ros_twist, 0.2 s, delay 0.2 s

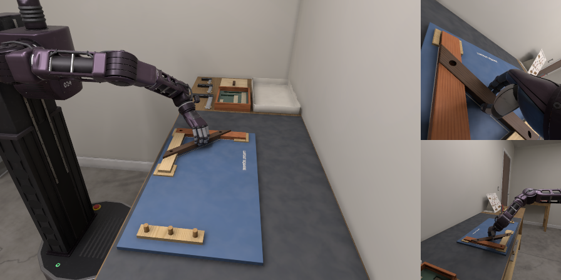R 589 -9 893, 8 -12 -99, 74 -66 14, 24, tips 12 21 104, 18 59 105, 3 58 105, -11 58 102, -23 55 92. Base. Camera 723 -835 1406, -10 85 -52, 99 12 1

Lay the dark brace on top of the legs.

twist: {linear: {x: 0.006, y: -0.003, z: -0.012}, angular: {x: 0.23, y: 0.25, z: 0.00}}
gripper: {position: 0.009}
thumb: {thumb_x: 0.000, thumb_y: 0.000, thumb_z: 0.000}
index: {index_x: 0.000, index_y: 0.000, index_z: 0.000}
middle: {middle_x: 0.000, middle_y: 0.000, middle_z: 0.000}
ring: {ring_x: 0.000, ring_y: 0.000, ring_z: 0.000}
little: {little_x: 0.000, little_y: 0.000, little_z: 0.000}
cmd_vel: {linear: {x: 0.000, y: 0.000}, angular: {z: 0.00}}
